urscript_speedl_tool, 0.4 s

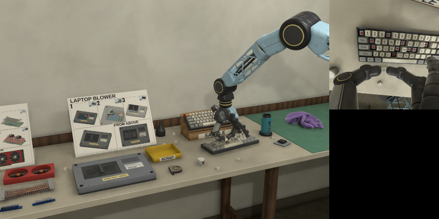R 287 677 1579, 4 100 3, 88 -5 48, 11, tips 0 -19 158, 30 113 166, 0 15 160, -30 113 166. Base. Camera 744, -1 31 95, 100 2 0

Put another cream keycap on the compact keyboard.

speedl(in_tool([0.131, -0.075, 0.028, 0.00, 0.00, 0.04]), a=5)
rq_move(255)
set_thumb([0.000, 0.000, 0.000])
set_index([0.000, 0.000, 0.000])
set_middle([0.000, 0.000, 0.000])
set_ring([0.000, 0.000, 0.000])
set_base([0.000, 0.000, 0.000])
